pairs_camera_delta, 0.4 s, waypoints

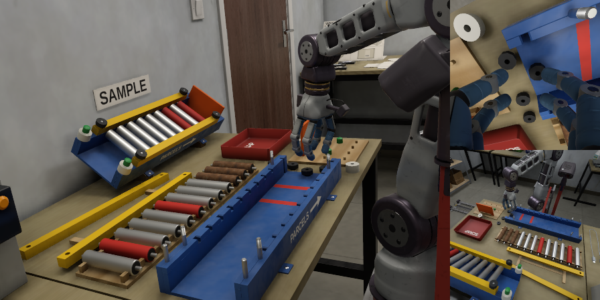R 222 -1 1139, 1 92 39, -73 28 -63, 39, tips 18 -27 147, 18 28 147, -18 27 147, -18 -27 147. Camera 434, -10 -95 -30

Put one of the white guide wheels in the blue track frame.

position x=+62 y=-20 z=+4 rotation rx=+7.0 ry=+34.6 rz=+12.1 grip=-1 thumb thumb_x=+0 thumb_y=+0 thumb_z=+0 index index_x=+0 index_y=+0 index_z=+0 middle middle_x=+0 middle_y=+0 middle_z=+0 ring ring_x=+0 ring_y=+0 ring_z=+0
